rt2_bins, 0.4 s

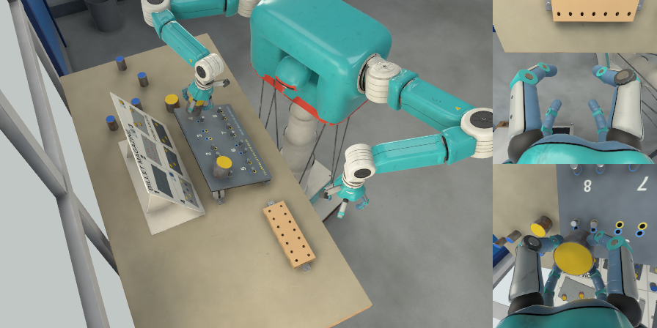R 365 -219 175, 12 -31 -94, 92 39 -1, 50, tips 0 -31 122, 31 0 122, 0 32 122, -31 0 122. L 324 401 215, 0 1 -100, 43 -90 -1, 70, tips 0 42 123, 42 0 123, 0 -42 123, -42 0 123. Base. Camera 926 605 1303, -38 -38 -84, -71 70 0

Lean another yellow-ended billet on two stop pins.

0 129 127 125 128 124 130 183 128 128 128 128 128 128 128 128 128 128 128 128 128 128 128 128 128 128 114 128 128 128 128 128 128 128 128 128 128 128 128 128 128 128
